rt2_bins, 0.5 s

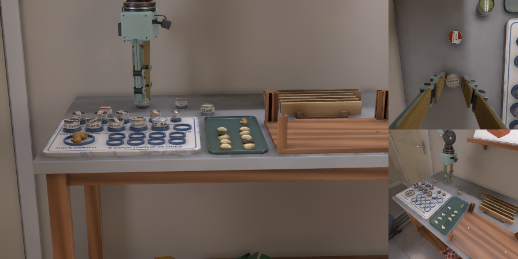R 750 -620 40, 0 0 -100, -98 17 0, 46. Camera -1024 -741 472, 96 -1 -29, -2 -100 -1

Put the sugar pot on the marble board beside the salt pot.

0 128 128 123 128 128 128 204
